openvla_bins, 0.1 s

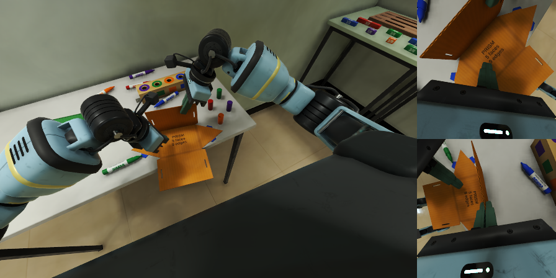R -80 -96 513, -46 56 69, -25 -83 51, 1. L -141 0 501, 25 19 95, 72 62 -31, 0. Base. Camera 469, 0 -54 -84

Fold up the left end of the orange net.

128 129 128 130 129 130 0 118 128 128 123 128 141 0 128 128 128
